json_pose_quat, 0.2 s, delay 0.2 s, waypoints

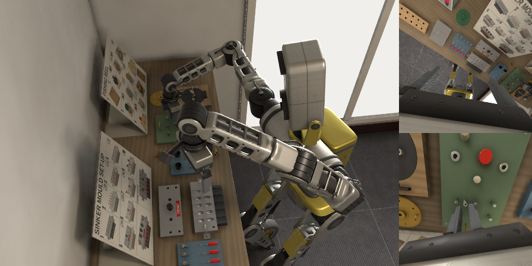R 280 -550 872, 0 0 -100, 4 100 0, 16. L 446 40 1303, 0 0 -100, 0 -100 0, 110. Base. Camera 689 600 2166, -28 -59 -76, -89 45 -3
{"right": {"position": [0.280, -0.550, 0.872], "rotation": [0.000, 0.020, 1.000, 0.000], "gripper": 0.016}, "left": {"position": [0.446, 0.040, 1.303], "rotation": [0.001, 1.000, 0.000, 0.001], "gripper": 0.110}, "base": [0.000, 0.000, 0.000]}

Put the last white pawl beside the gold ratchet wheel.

{"right": {"position": [0.280, -0.550, 0.854], "rotation": [0.000, 0.021, 1.000, 0.000]}, "left": {"position": [0.445, 0.040, 1.303]}}
